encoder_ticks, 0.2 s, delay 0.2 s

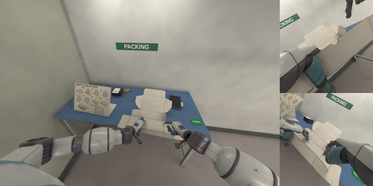R joints 42 51 -61 121 16 -50 50, 583 -91 897, 22 14 -96, 88 40 26, 0, tips 44 96 117, 40 136 150, 7 50 80. L joints 37 49 -66 109 -16 -48 79, 624 160 792, 39 -5 -92, -91 13 -39, 117, tips 22 7 152, 29 -130 153, 6 -131 155. Torso joints 554. Base. Head 17 36. Camera 129 25 1551, 78 23 -58, 29 -96 0
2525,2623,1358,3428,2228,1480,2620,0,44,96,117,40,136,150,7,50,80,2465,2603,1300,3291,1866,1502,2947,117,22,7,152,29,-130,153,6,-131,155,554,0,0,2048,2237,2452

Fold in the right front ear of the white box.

2366,2693,1399,3492,2015,1526,2735,0,44,95,117,40,136,150,7,50,80,2481,2601,1290,3279,1915,1500,2927,102,22,7,153,30,-130,153,5,-122,157,554,0,0,2048,2236,2452
